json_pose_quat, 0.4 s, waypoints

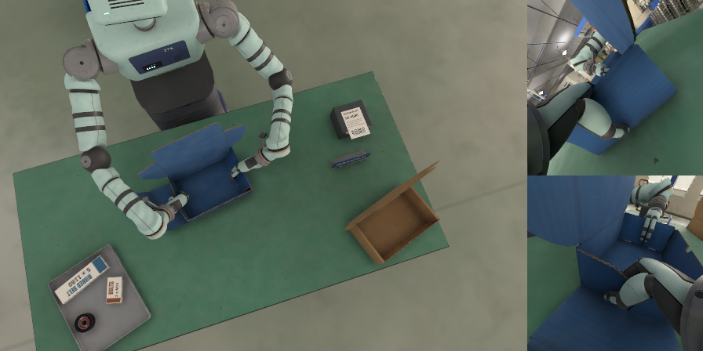R 516 -129 22, -52 -7 -85, -4 100 -5, 0, tips 13 31 104, 18 41 105, 3 41 104. L 525 113 27, 4 -35 -94, -12 93 -35, 34, tips 12 -18 104, 18 -64 105, 3 -65 105. Base. Camera 856 76 1259, -23 9 -97, 37 93 0
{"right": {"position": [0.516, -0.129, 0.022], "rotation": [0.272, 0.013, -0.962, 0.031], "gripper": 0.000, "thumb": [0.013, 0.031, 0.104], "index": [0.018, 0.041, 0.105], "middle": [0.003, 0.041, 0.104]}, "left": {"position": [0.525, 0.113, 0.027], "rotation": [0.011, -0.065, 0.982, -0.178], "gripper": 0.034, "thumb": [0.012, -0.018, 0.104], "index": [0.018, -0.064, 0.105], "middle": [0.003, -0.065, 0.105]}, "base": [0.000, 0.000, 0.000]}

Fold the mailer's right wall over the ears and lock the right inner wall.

{"right": {"position": [0.514, -0.129, 0.016], "rotation": [0.285, 0.013, -0.958, 0.031], "thumb": [0.015, 0.053, 0.095], "index": [0.016, 0.028, 0.098], "middle": [0.004, 0.036, 0.101]}, "left": {"position": [0.523, 0.117, 0.016], "rotation": [0.006, -0.066, 0.992, -0.105], "gripper": 0.004, "thumb": [0.014, -0.041, 0.098], "index": [0.017, -0.049, 0.102], "middle": [0.003, -0.054, 0.103]}}
